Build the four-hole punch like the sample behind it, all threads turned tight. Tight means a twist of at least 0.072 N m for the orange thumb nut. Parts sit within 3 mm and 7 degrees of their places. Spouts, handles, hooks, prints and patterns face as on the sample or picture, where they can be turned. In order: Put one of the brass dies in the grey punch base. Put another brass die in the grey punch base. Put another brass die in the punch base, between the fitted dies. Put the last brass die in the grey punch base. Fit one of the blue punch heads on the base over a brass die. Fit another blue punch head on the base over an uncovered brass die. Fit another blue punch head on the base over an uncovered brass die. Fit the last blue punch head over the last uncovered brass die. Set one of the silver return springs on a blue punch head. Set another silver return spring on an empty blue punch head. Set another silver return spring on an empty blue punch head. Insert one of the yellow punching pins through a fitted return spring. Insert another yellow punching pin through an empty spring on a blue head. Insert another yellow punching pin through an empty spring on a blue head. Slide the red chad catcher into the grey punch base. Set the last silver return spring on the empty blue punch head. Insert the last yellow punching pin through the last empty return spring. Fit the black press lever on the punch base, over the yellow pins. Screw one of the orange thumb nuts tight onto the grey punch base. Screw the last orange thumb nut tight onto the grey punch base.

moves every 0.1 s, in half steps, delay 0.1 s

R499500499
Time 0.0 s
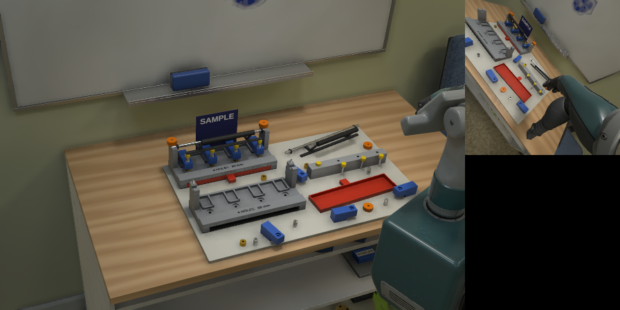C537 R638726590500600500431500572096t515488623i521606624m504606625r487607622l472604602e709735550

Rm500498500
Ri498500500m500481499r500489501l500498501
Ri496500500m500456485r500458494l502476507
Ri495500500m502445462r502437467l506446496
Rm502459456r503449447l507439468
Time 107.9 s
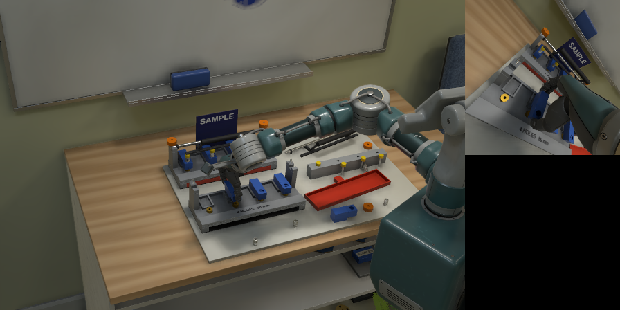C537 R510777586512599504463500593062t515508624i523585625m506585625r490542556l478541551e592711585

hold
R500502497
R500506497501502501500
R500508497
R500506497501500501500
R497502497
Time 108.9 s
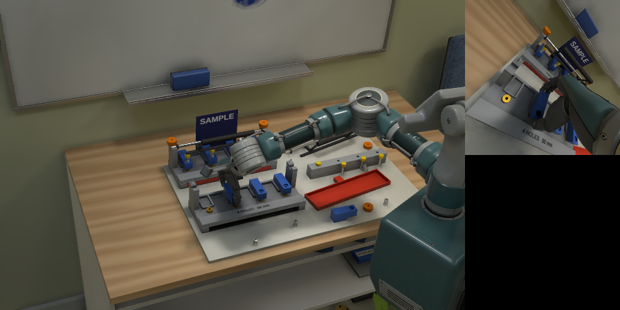C537 R510779586510599505464499593062t515508624i523585625m506585625r490542556l478541551e592713586

R507506498494500516500
R506506497496500510500
R504504498
hold
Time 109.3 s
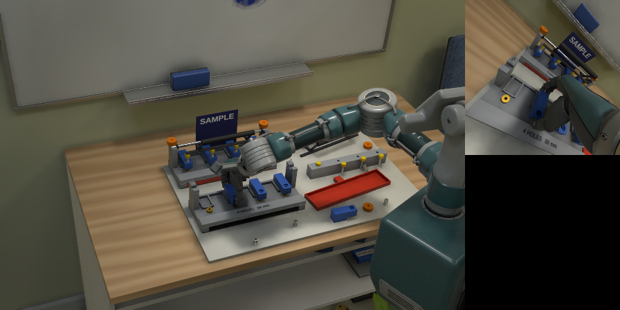C537 R511781587499600500464500593062t515508624i523585625m506585625r490542556l478541551e598715589

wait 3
Rt501512500i500495500m500494499r500501499
R500498497t500504500i500498500m500498500r500501500
Rt500499500i500501500m500501500r500499500
R500496497t500499500r500499500
R500484497t500498500i500502500m500502500
R503470497501498501500t500498500i500503500m500502500
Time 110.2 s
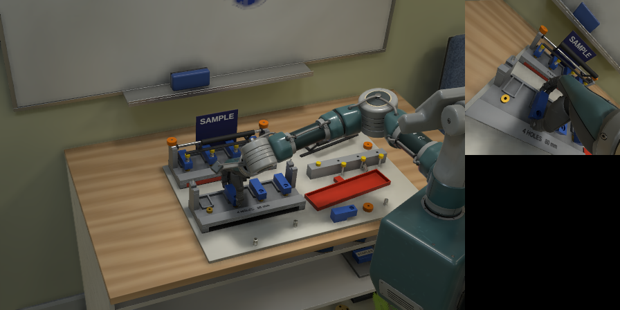C537 R511781587499600500464500593065t515506624i524586625m506586625r490542556l478541551e598715589

R518456495501488501500t500495500i500506500m500506500r500500502l500499501e526468510
R539452493500478500500t500494500i500506500m500507500r500499504l501497503
R568462492499464499500i500505500l500498505
R585482491499450499500r500499506
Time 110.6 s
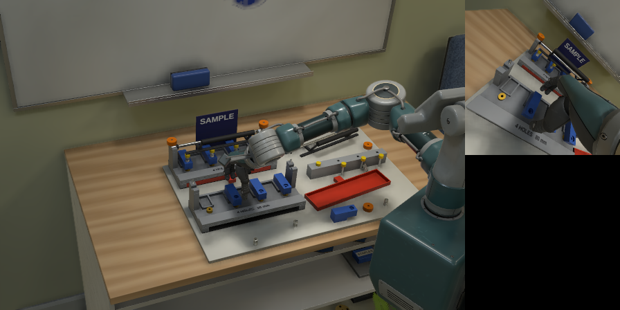C537 R515773586498600500456499590075t515502624i524592626m506592626r490541558l478540552e604710591

R594498489500444500500i500501500l500500502
R593506488500444500500r500500504l500501503
R591508487501446499500r500500502e626500505
R593510488500446497500r500500502l500500503
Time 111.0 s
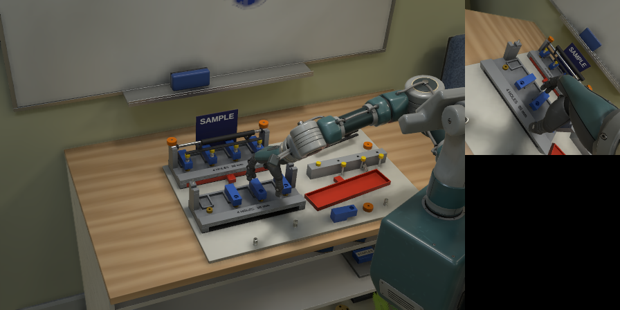C537 R534771584498600500426499567080t515499624i524594626m506594625r490540564l478539556e630710597

R594508487499444499500
R594510489499444499500l501500501
R594508489501444499500l501500501
R593510488501444499500
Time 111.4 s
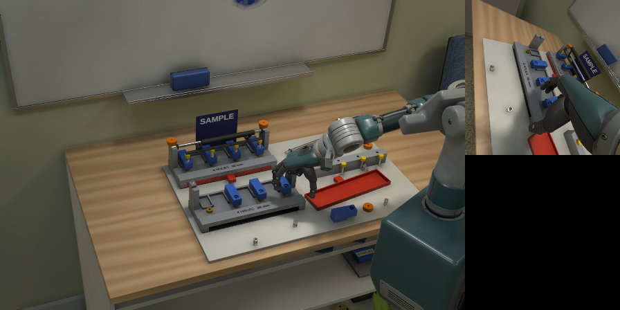C537 R554773582499600499405500532080t515499624i524594626m506594625r490540566l478539559e657711594

R593510488500444500500
R593512488499444499500
R589516490500448497500
R579520491501452499500
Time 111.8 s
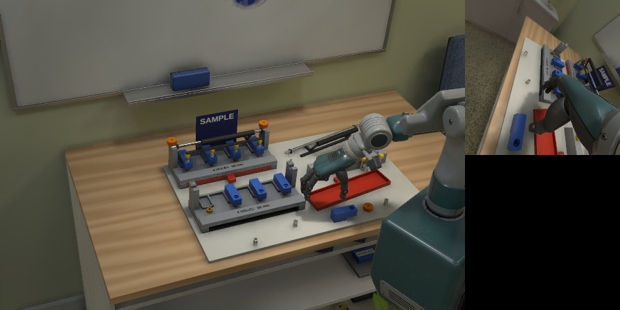C537 R572775580499600500400499497080t515499624i524594626m506594625r490540566l479539560e679714585

R552522494501468499500
R524518495499484499500
R507512495500494497500
R503506497
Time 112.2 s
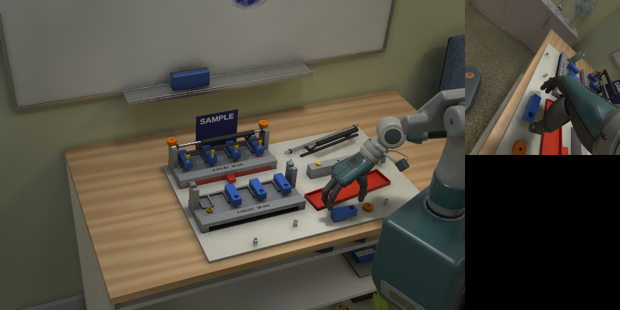C537 R586779579499600500405499468080t515499624i524594626m506594625r490540566l479539560e687716579

R500502497
R500500497500500500500
hold
hold
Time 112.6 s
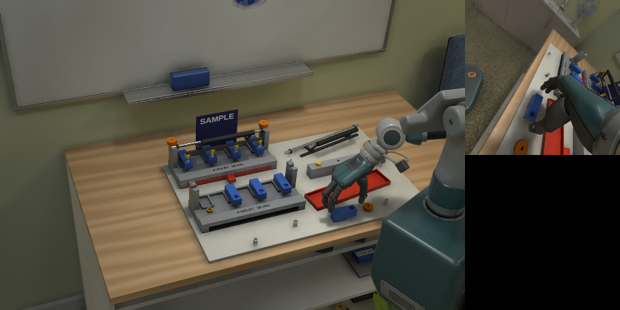C537 R586780579500600500405500467080t515499624i524594626m506594625r490540566l479539560e687716579

hold
R500508497
R500516497
R500522497500502500500
R500522497
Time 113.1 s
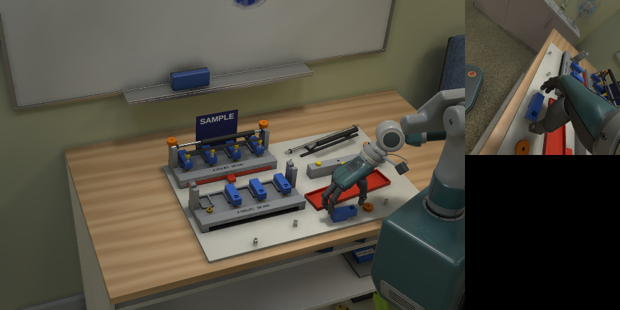C537 R586783579500600500405500467080t515499624i524594626m506594625r490540566l479539560e686716580

R500520497
R500516497
hold
R500502497
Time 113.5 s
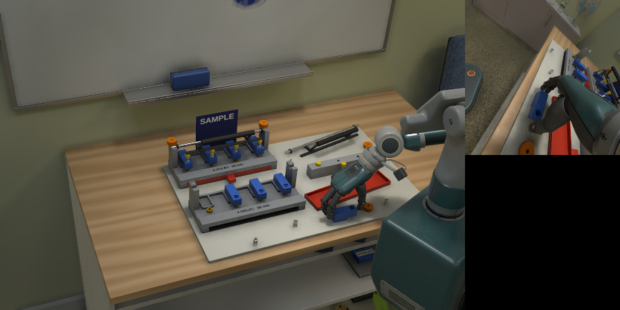C537 R586787579500600500405500468080t515499624i524594626m506594625r490540566l479539560e686717580

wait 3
Rt500505500i500496500m500495500
hold
Rt500505500i500496500m500495500
Rt500505500i500496500m500495500
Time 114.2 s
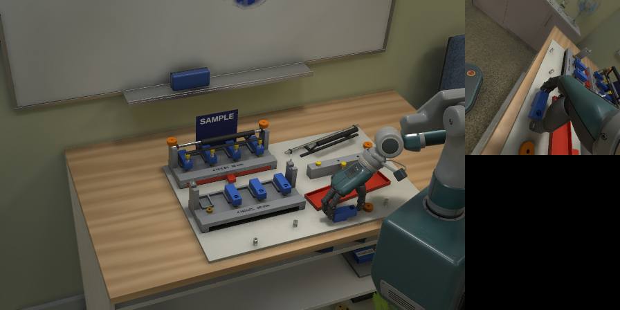C537 R586787579500600500405500468072t515503624i524591626m506590625r490540566l479539560e686717580

Rt500505500i500496500m500495500
Rt500504500i500496500m500495500
Rt500504500i500496500m500500499
Rt500499500i500495500m500501500
Rt500503500i500499500m500498500
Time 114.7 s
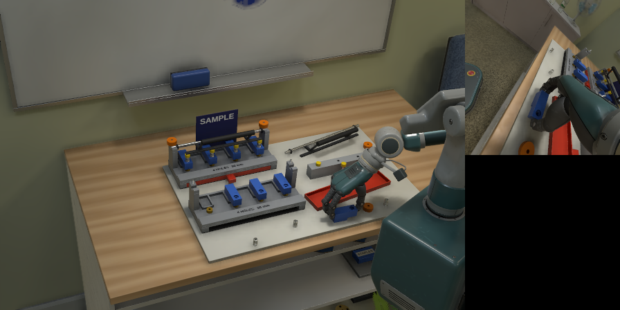C537 R586787579500600500405500468064t515507624i524586625m506586625r490540566l479539560e686717580

Rt501509500i500497500m500494500r500500498l500500498
Rt501516499i499495500m500492499r500500497
Ri499494500l501500497
Rt501516499i499492500m500492499r500500497
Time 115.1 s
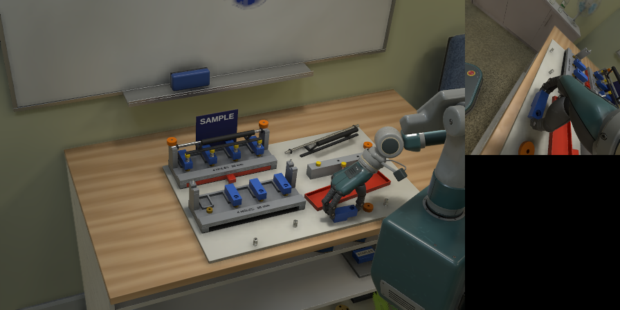C537 R586787579500600500405500468062t515508624i524586625m506586625r490540564l479539558e686717580

Rm500491499r500500497l501501497
Rr500500497
Rr500500497l500500498
Rr500500497l500500498
R499490499
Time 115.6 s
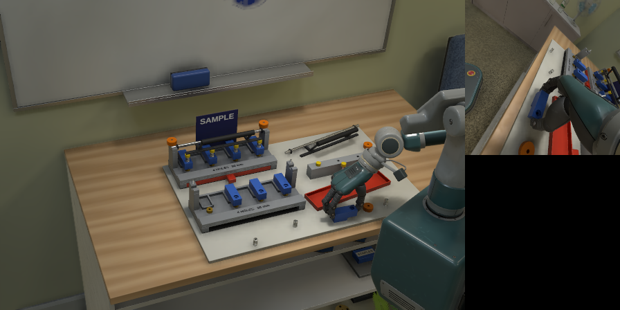C537 R586787579500600500405500468062t515508624i523585626m506585625r490540560l479540555e686717580

R497476497t500515499r500501498l500501498
R486454498500506500500
R467434497500516500500e488484508
R441432499499528499500r499501499l500501499e464476524
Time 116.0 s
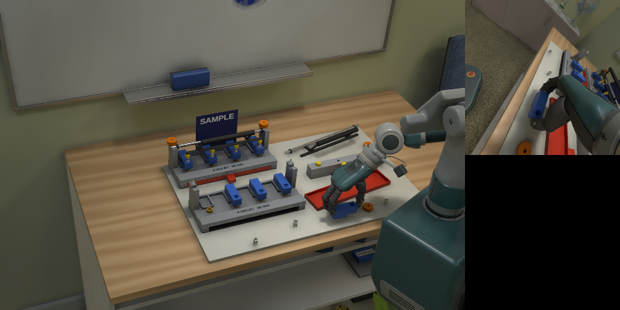C537 R585782579500600500405500470062t515508624i523585626m506585626r491541558l479541552e686716580

R416448499496538499500e439472539
R400468500496546499500
R394480500494550500500i500493500r500501499
R392488498496552502500
